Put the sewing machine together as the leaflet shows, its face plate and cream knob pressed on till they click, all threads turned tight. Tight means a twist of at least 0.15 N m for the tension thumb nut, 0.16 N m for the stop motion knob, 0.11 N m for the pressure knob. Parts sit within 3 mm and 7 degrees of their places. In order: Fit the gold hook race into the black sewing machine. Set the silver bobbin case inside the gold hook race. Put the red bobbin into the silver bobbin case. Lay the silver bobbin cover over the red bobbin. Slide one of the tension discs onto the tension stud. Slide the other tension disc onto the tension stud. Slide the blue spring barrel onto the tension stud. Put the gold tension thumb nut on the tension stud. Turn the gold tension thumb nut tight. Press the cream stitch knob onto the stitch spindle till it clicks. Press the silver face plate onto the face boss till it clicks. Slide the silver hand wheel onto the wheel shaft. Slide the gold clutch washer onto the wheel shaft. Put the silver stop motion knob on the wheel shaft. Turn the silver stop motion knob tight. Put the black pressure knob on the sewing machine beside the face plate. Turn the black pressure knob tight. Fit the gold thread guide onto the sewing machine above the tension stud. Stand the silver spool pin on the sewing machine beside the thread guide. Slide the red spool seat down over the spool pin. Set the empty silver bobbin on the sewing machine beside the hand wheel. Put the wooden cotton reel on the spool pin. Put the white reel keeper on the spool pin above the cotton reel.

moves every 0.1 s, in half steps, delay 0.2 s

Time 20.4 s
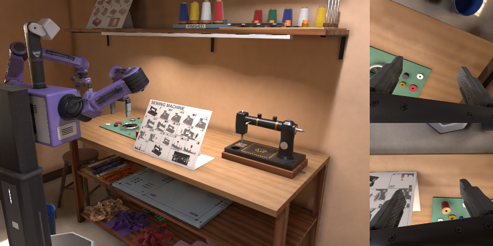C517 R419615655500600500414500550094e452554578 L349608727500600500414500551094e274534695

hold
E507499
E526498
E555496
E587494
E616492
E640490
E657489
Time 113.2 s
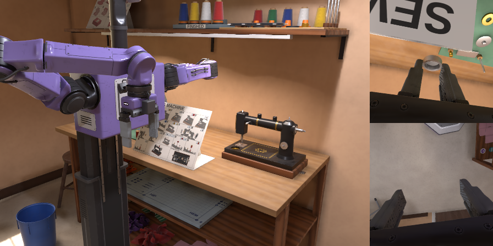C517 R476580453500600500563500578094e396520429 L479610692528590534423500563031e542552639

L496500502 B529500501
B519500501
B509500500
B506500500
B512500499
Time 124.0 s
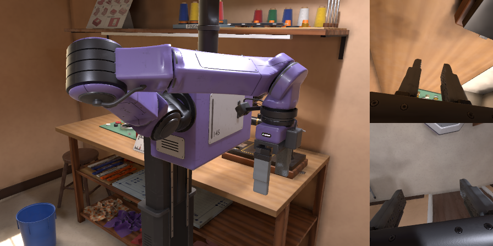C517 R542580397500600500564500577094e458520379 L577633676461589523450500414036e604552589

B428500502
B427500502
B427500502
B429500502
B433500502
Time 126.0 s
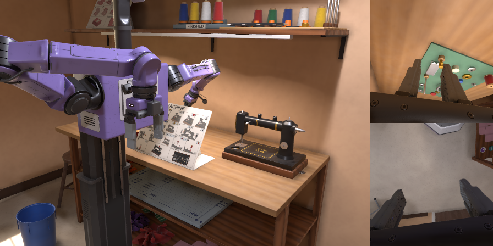C517 R468580459500600500563500578094e387520438 L500633738461589523451500413036e531552649

B438500498
B433500498
B430500497
B428500497
B427500497
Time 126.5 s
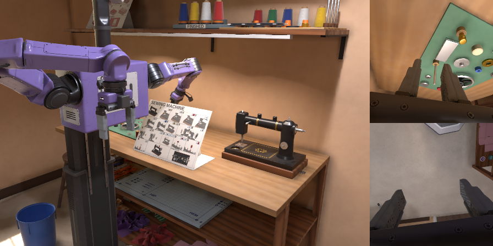C517 R445580477500600500563500577094e361520459 L479633756461589523450500413036e506552669

B427500497
B429500497
B433500498
B438500498
B443500498
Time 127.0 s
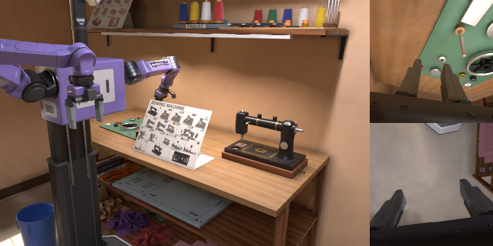C517 R415580501500600500564500577094e331520483 L452633780461589523449500414036e479552692

B450500498
B458500498
B467500499
B476500499
B485500500
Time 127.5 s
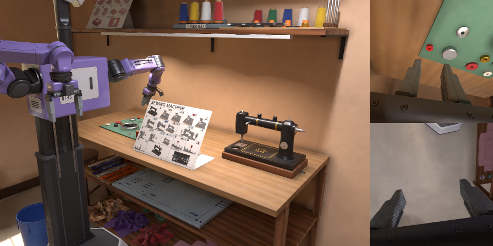C517 R394579518500600500565500576094e312520499 L432633796461589523449500414036e460552707

hold
hold
hold
hold
hold
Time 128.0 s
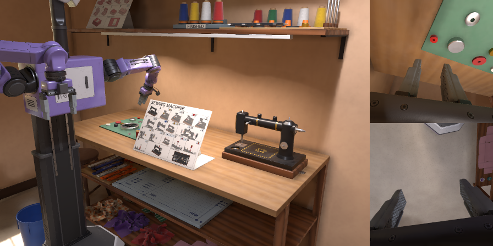C517 R391580521500600500565500576094e309520501 L429633799461589523449500414036e458552709

hold
hold
hold
L497510500
L493526502
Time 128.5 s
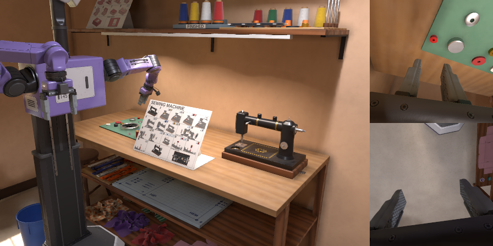C517 R391580521500600500565500576094e309520501 L429633799461589523449500414036e458552709

L485552506
L479574512
L475588513500498500500
L474592515
L474582515
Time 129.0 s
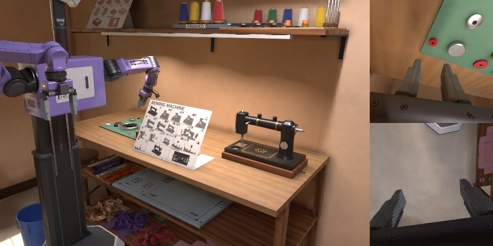C517 R391580521500600500565500576094e309520501 L426642801461589523449500414036e453556713

L474568515
L479550512
L484534508
L492520504
hold
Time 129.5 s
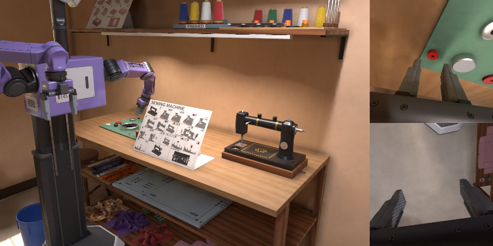C517 R391580521500600500565500576094e309520501 L422655803461589523450500414036e445565718

hold
hold
hold
L499506502
L499512502
L497518500
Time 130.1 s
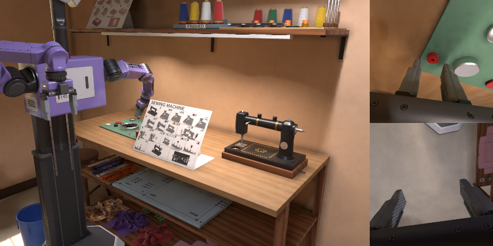C517 R391580521500600500565500576094e309520501 L421657804461589523449500414036e444566718

L497518500
L499514502
hold
hold
L498500499500500500464
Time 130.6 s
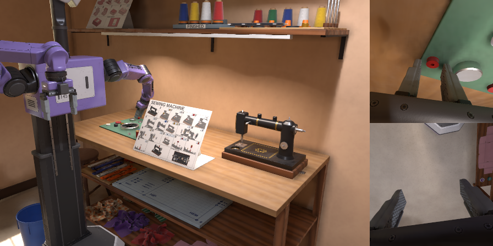C517 R391580521500600500565500576094e309520501 L421660804461589523449500414036e442568719

hold
hold
L500500500
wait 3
L500492500
L500482500
L503464500
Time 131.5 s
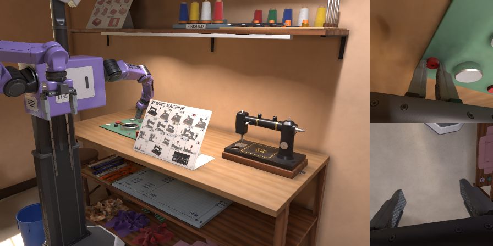C517 R391580521500600500565500576094e309520501 L421660804461589523449500414019e442568719

L510448497500502500500
L533438493500504497500
L564438485499508494500
L608448474497512490500
L642460462496518489500
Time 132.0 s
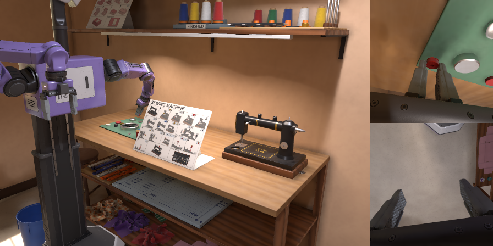C517 R391580521500600500565500576094e309520501 L423652803462589523448501414019e448561716

L665468452494520488500
L672472445494524488500
L671472436494524488500e547448451
L669472430494526488500e545450451
L665470422496526489500e541448449
